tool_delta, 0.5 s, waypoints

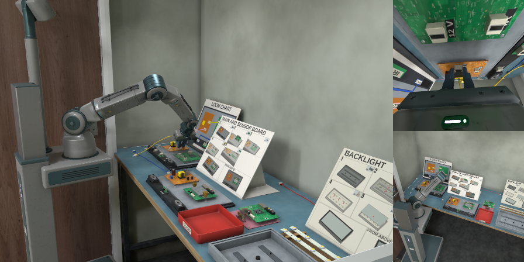R -90 556 2009, -26 78 58, -91 1 -42, 19. Base. Camera 1431, 0 23 97, 100 0 0

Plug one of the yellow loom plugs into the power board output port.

R506501512499503501481 B500500501
